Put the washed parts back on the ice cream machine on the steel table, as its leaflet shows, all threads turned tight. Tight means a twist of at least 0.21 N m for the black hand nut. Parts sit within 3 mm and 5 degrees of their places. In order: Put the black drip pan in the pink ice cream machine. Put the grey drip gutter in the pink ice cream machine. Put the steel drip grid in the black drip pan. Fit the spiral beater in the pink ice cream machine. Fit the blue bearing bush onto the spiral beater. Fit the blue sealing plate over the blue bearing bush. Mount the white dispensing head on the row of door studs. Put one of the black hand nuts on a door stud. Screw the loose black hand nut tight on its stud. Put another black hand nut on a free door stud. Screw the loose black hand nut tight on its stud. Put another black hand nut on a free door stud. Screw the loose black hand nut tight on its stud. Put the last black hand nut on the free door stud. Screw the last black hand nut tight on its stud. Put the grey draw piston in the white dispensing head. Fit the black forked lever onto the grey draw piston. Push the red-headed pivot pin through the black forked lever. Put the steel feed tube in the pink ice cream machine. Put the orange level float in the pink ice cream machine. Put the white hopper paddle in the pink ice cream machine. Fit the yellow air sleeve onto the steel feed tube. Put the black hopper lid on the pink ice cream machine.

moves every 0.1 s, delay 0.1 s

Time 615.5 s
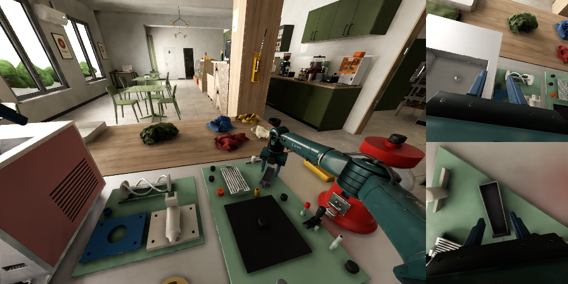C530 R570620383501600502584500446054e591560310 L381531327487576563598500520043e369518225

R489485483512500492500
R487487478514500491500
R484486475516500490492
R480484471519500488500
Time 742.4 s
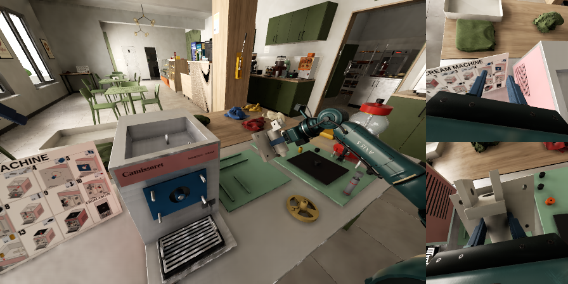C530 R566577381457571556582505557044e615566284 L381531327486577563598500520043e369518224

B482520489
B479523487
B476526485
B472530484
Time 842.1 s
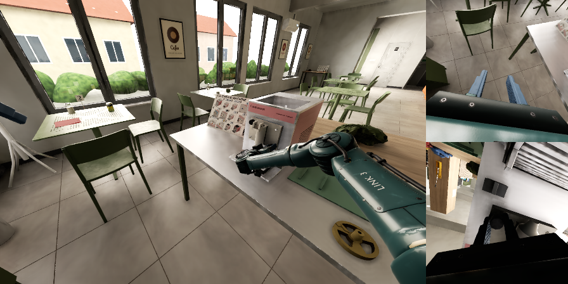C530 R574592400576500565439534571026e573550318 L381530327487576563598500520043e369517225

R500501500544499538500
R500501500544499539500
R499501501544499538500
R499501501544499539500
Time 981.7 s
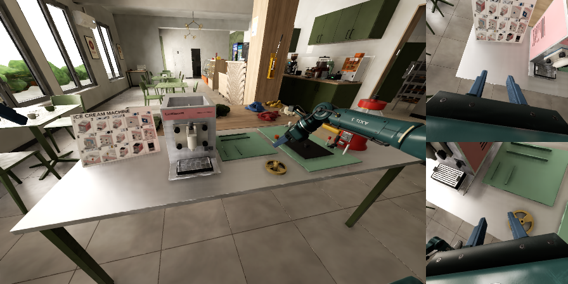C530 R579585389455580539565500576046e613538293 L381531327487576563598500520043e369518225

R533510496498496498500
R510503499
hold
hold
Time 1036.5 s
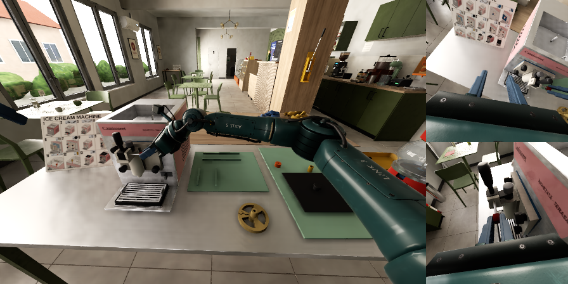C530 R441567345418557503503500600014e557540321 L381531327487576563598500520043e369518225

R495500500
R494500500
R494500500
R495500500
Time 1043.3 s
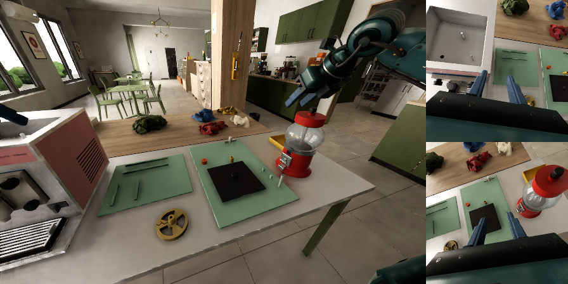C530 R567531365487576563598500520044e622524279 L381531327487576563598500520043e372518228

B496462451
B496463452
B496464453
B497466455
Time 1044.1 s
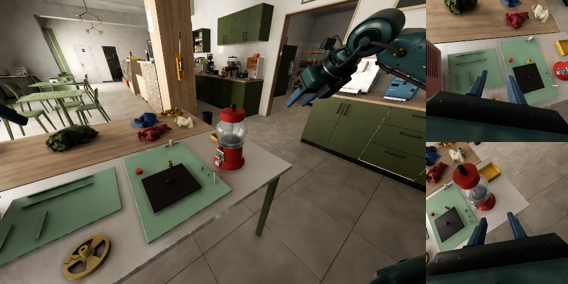C530 R567532365486576563598501520044e621524280 L381531327486576563598501520043e371518227

B498478471
B499481474
B499484479
B499487484
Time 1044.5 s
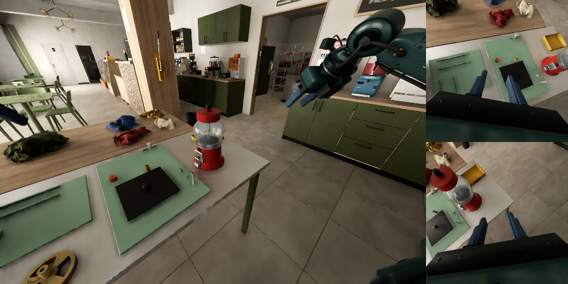C530 R567532365486576563598501520044e620524281 L381531327486576563598501520043e370518226

B499491489
B500495493
hold
hold
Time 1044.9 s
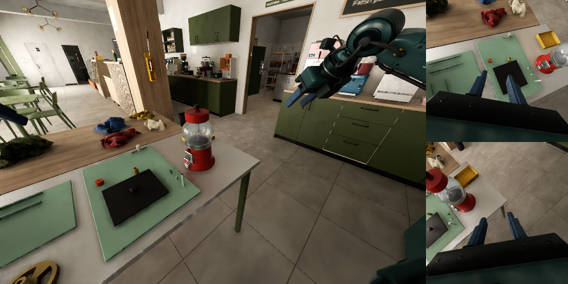C530 R567532365487576563598500520044e618524281 L381531327486576563598500520043e369518225

hold
hold
hold
L520514509497502500500
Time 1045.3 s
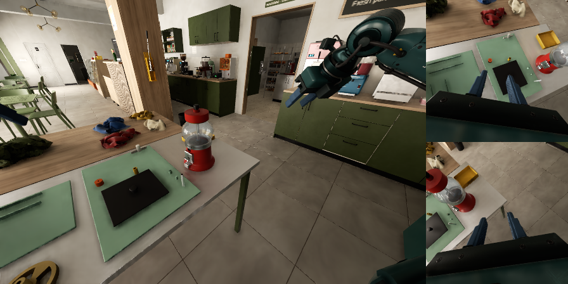C530 R567532365487576563598500520044e619524281 L381531327487576563598500520043e369518225

L539528519494503499500
L547534523493504500500
L546533522493504500497e514484533
L546533521493504499500e517484536
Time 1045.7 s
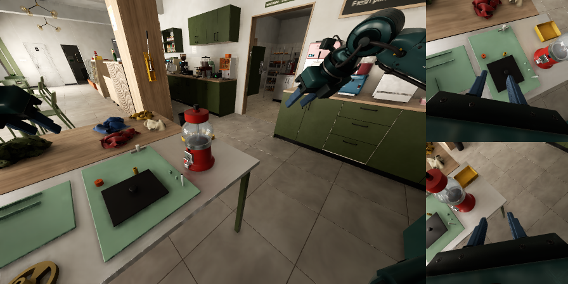C530 R567532365487576563598500520044e618524281 L397543334490582557599502516043e374512237

L546532521493504499500e519488538
L546533521493504499500e522492540
L545533522494504499500
L546533522494504499500
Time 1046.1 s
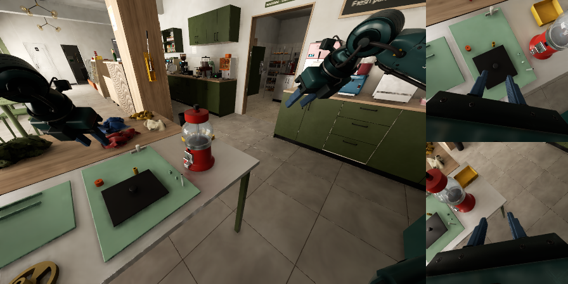C530 R567532365487576563598500520044e619524281 L418558344494588548600502510040e384508255

L546531521493504499500
L546532521493504499500
L545532522494504499500
L545533522494504499500
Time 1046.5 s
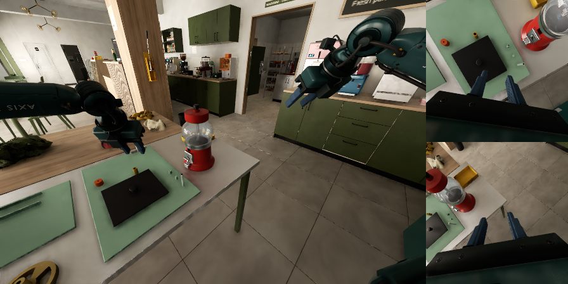C530 R567532365487576563598500520044e619524281 L438572354497592538600501504040e398512274

L545532521494504499497e541516536
L542532520494504499497
L536532519495503500500
L526532515496502500500
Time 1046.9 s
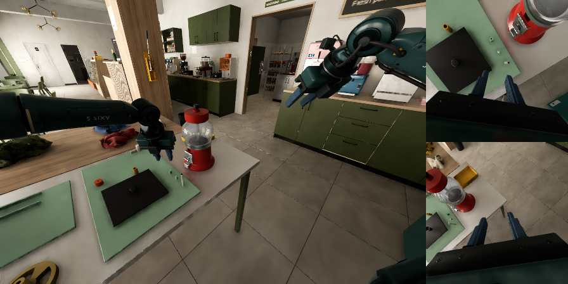C530 R567531365487576563598500520044e618524281 L457587363500596529600500498037e415521288

L516532511
L507532507500501500500
L502530505
L499518503
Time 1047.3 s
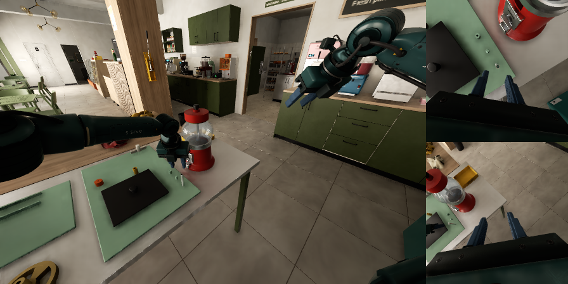C530 R567531365487576563598500520044e619524281 L464603367501597526600500496037e422530293

hold
hold
hold
hold
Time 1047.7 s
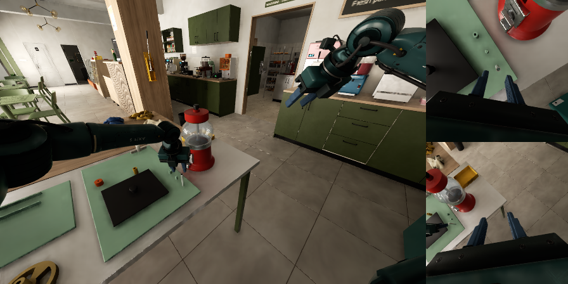C530 R567531365487576563598500520044e619524281 L463604368501596527600500496037e422531293

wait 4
L502511502500500499500
L503521504
L503524505
L501520505
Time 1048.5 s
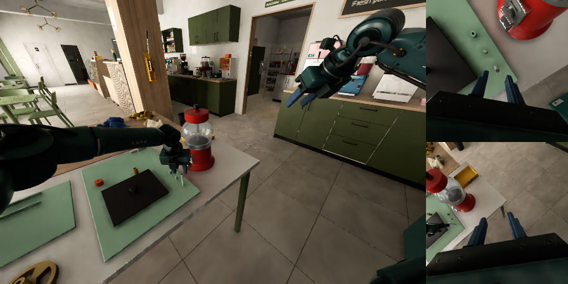C530 R567532365487576563598500520044e619524281 L464611369502596526600499496037e424535294

L501516503
L500513503
L500511503500500500500
L500510502
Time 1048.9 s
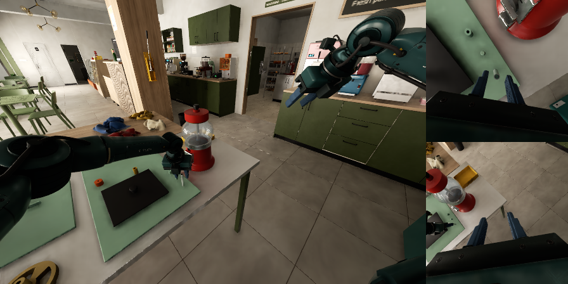C530 R567531365487576563598500520044e619524281 L464616370502596526600499496037e426540295

L501506501
L500502501
hold
hold
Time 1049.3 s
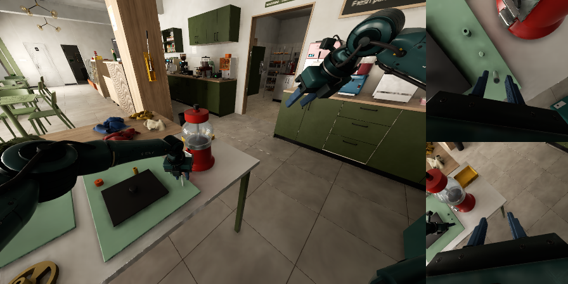C530 R567531365487576563598500520044e619524281 L465619371502596526600499496037e426541296

L500500500500500500463
hold
hold
hold
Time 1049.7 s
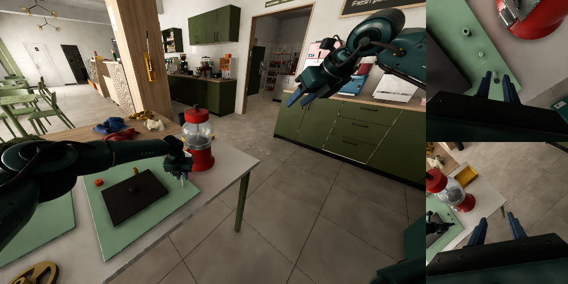C530 R567531365487576563598500520044e619524281 L465619371502596526600499496016e426541296

hold
hold
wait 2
L500488500
L500476500
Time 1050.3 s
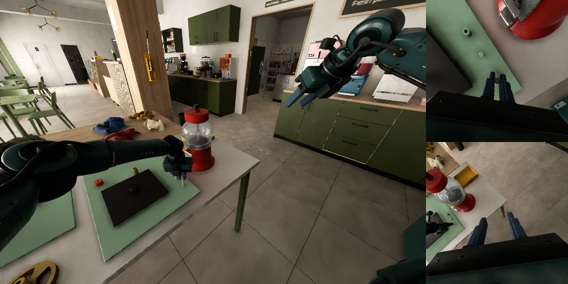C530 R567531365487576563598500520044e619524281 L465618371501596526600500496011e426540295

L501470500
L502468499500501500500
L503457497500503500500
L504445495500505500500
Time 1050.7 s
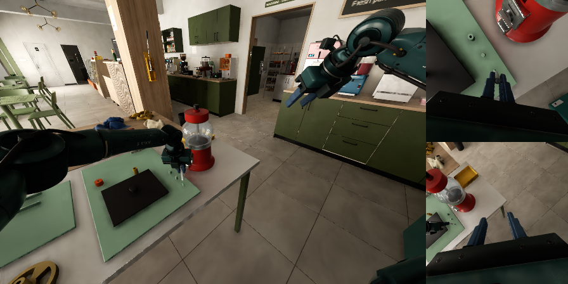C530 R567532365487576563598500520044e619524281 L465604370502596527600499495011e424532294

L505440494500506500500e498467492
L505440493499506500500
L505441494499505500500
L505440494500505500500
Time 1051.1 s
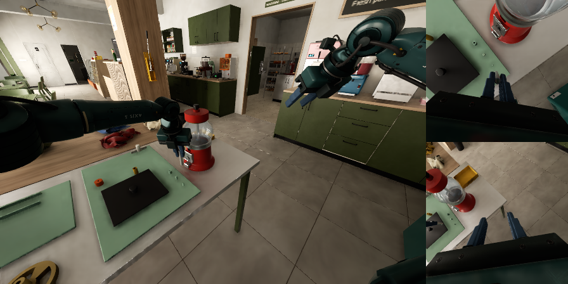C530 R567531365487576563598500520044e618524281 L467578368504596526599500486011e423518290

L506440493500506500500
L505441494500506500500
L506441495500506500500
L506441494500506500500
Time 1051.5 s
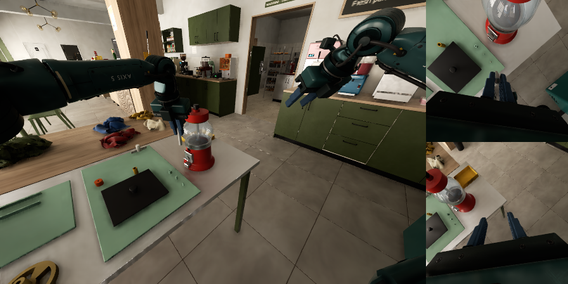C530 R567531365487576563598500520044e618524281 L470552365507596526597499478011e428509287

L505442494500506501500
L505445494500505501500
L504466496500503500500
hold
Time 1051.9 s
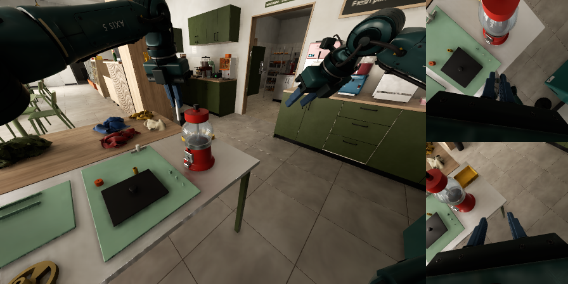C530 R567531365487576563598500520044e618524282 L472527362508596525595500469011e438503285

hold
hold
hold
L500500500
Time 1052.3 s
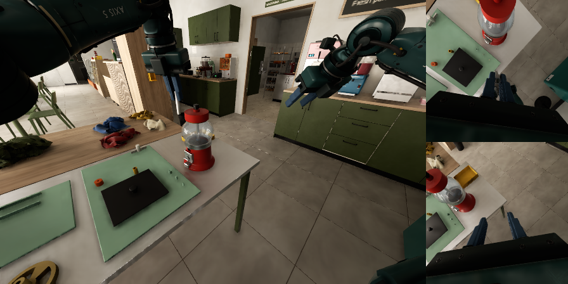C530 R567531365487576563598500520044e618524281 L472527362508596525595500469011e438503285

hold
B500502502
B501505504
B501508506
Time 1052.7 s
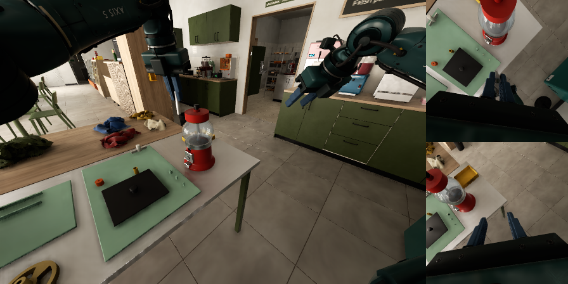C530 R567531365487576563598501520044e618524281 L472527362508596525595500469011e438503285

B501510507
B501512509
B501514511
B502516513
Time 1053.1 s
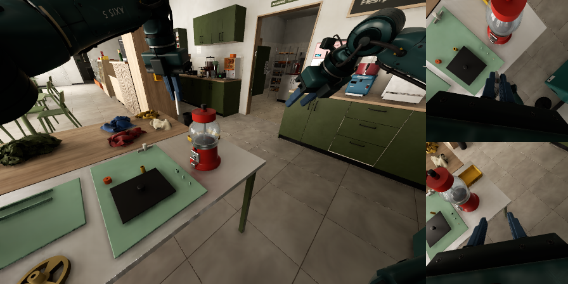C530 R567531365487576563598500520044e618524281 L472527362508596525595500469011e438503285

B502518514
B502520516
B502522518
B503525519
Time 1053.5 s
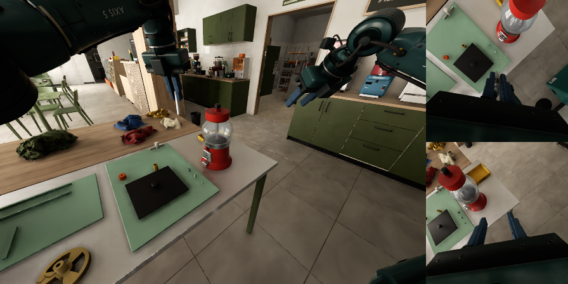C530 R567531365487576563598500520044e618524281 L472527362508596525595500469011e438503285

B503527520
B503528522
B502530524
B503531525
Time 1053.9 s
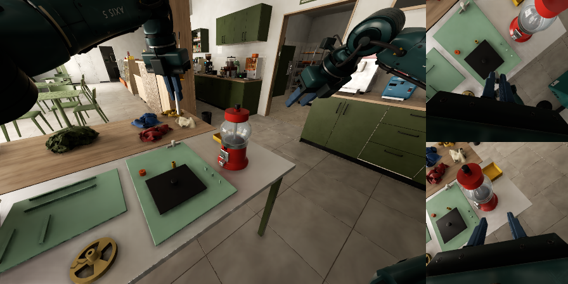C530 R567531365487576563598500520044e618524281 L472527362508596525595500469011e438503285

B503532525
B503534526
B503536528
B503536528
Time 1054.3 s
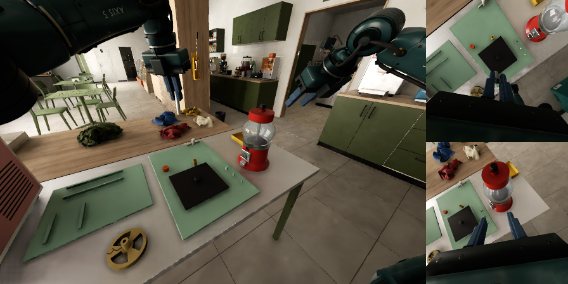C530 R567531365487576563598500520044e618524281 L472527362508596525595500469011e438503285

B503537529
B504538530
B504539531
B503539531
